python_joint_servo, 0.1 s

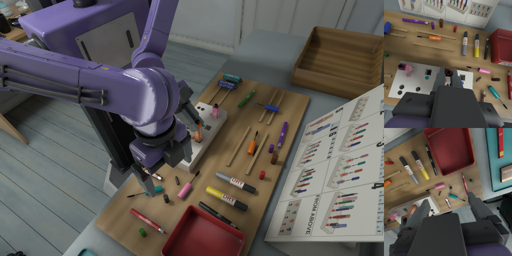R joints 138 26 40 90 110 86 -168, 539 -175 187, 0 0 -100, 0 -100 0, 94. L joints 143 -2 51 121 -75 -65 144, 449 7 118, 63 12 -77, 19 -98 0, 17. Torso joints 657. Base. Camera 773 -312 610, -49 46 -74, 74 67 -7
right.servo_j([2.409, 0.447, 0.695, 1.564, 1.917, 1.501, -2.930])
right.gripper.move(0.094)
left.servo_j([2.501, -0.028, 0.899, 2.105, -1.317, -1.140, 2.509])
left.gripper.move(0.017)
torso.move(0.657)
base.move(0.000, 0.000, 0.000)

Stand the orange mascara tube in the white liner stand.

left.servo_j([2.498, -0.043, 0.890, 2.106, -1.331, -1.138, 2.538])
left.gripper.move(0.000)
